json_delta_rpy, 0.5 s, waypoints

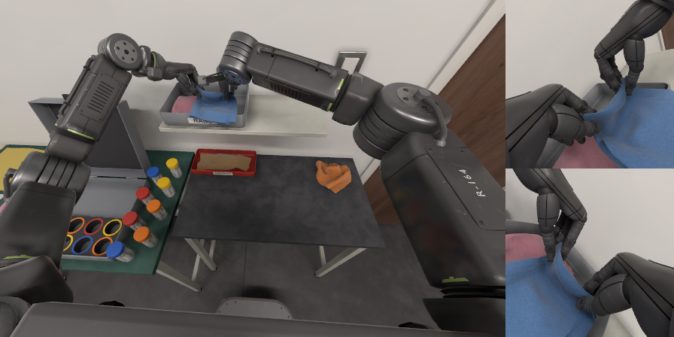R 646 119 416, 23 13 -96, 91 33 26, 2, tips 14 29 106, 17 43 106, 5 43 107, -11 38 102, -24 50 91. L 649 198 413, 9 -34 -94, -82 51 -26, 0, tips 16 -38 105, 23 -48 107, 3 -40 105, -11 -38 102, -23 -40 92. Base. Camera 131 6 710, 63 4 -78, 6 -100 0

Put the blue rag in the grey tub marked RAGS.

{"right": {"position": {"x": 37.0, "y": -0.3, "z": -25.1}, "rotation": {"roll": -0.6, "pitch": 0.3, "yaw": 0.1}, "grip": 0.00, "thumb": {"thumb_x": 1.6, "thumb_y": 28.3, "thumb_z": -12.8}, "index": {"index_x": -1.2, "index_y": -15.7, "index_z": -6.8}, "middle": {"middle_x": -1.1, "middle_y": -9.2, "middle_z": -5.3}, "ring": {"ring_x": 0.0, "ring_y": 0.2, "ring_z": 0.1}, "little": {"little_x": 0.4, "little_y": 0.0, "little_z": 0.0}}, "left": {"position": {"x": 36.3, "y": -0.1, "z": -25.0}, "rotation": {"roll": 0.6, "pitch": 0.7, "yaw": 0.2}, "thumb": {"thumb_x": 0.0, "thumb_y": -23.6, "thumb_z": -11.7}, "index": {"index_x": -6.6, "index_y": 19.1, "index_z": -7.4}, "middle": {"middle_x": 1.0, "middle_y": 4.9, "middle_z": -3.1}, "ring": {"ring_x": 0.0, "ring_y": -0.7, "ring_z": 0.4}, "little": {"little_x": 0.0, "little_y": -0.7, "little_z": 0.0}}, "base": {"forward": -0.1, "left": 0.0, "turn_left": 0.0}}
